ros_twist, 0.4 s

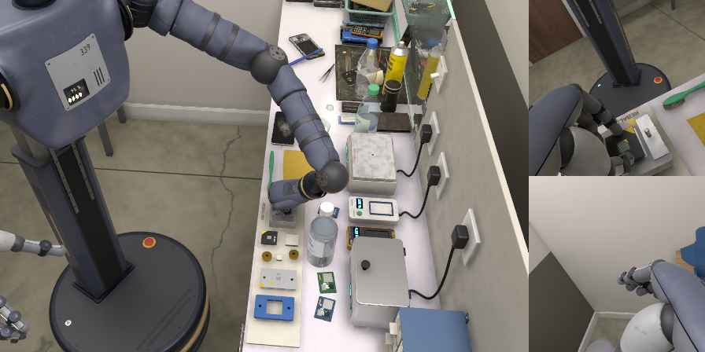R 460 -372 500, 76 36 -54, 45 -89 3, 96, tips 15 -12 123, 21 106 124, 4 106 125, -13 107 122, -28 104 102. L 461 243 54, -13 22 -97, 88 48 -1, 12, tips 15 -29 124, 15 -67 125, 6 -44 67, -10 -42 60, -22 -40 55. Base. Camera 896 -499 1097, -38 56 -74, 83 56 1

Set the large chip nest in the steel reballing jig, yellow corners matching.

right_twist: {linear: {x: 0.000, y: 0.000, z: 0.000}, angular: {x: 0.00, y: 0.00, z: 0.00}}
right_gripper: {position: 0.096}
right_thumb: {thumb_x: 0.000, thumb_y: 0.000, thumb_z: 0.000}
right_index: {index_x: 0.000, index_y: 0.000, index_z: 0.000}
right_middle: {middle_x: 0.000, middle_y: 0.000, middle_z: 0.000}
right_ring: {ring_x: 0.000, ring_y: 0.000, ring_z: 0.000}
right_little: {little_x: 0.000, little_y: 0.000, little_z: 0.000}
left_twist: {linear: {x: -0.003, y: 0.000, z: -0.010}, angular: {x: -0.01, y: -0.06, z: 0.02}}
left_gripper: {position: 0.000}
left_thumb: {thumb_x: 0.000, thumb_y: 0.000, thumb_z: 0.000}
left_index: {index_x: 0.000, index_y: 0.000, index_z: 0.000}
left_middle: {middle_x: 0.000, middle_y: 0.000, middle_z: 0.000}
left_ring: {ring_x: 0.000, ring_y: 0.000, ring_z: 0.000}
left_little: {little_x: 0.000, little_y: 0.000, little_z: 0.000}
cmd_vel: {linear: {x: 0.000, y: 0.000}, angular: {z: 0.000}}
